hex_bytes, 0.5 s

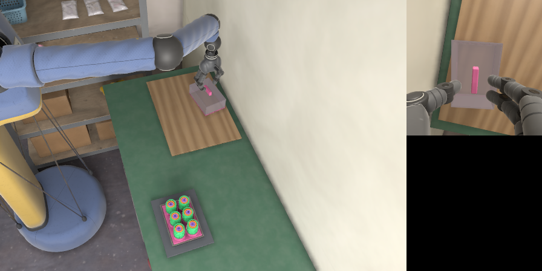R 100 1364 1318, 0 100 0, -86 0 -50, 46, tips 0 -35 176, 15 34 178, -15 34 178. Camera 2363, 4 81 59, 100 -5 0

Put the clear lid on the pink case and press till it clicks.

80481693A7FD7FD80DD7580088E8018007867FB8007827FB
